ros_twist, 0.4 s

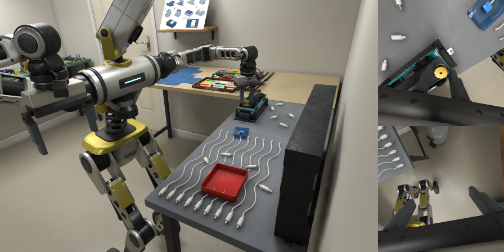R 296 -338 258, 0 0 -100, 0 -100 0, 110. L 347 440 97, 0 0 -100, -67 -74 0, 34. Base. Camera 825 -531 510, -59 68 -45, 78 63 -7

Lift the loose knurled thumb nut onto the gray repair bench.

right_twist: {linear: {x: 0.000, y: 0.000, z: 0.000}, angular: {x: 0.00, y: 0.00, z: 0.00}}
right_gripper: {position: 0.110}
left_twist: {linear: {x: 0.002, y: 0.002, z: 0.000}, angular: {x: 0.00, y: 0.00, z: -1.98}}
left_gripper: {position: 0.034}
cmd_vel: {linear: {x: 0.000, y: 0.000}, angular: {z: 0.000}}
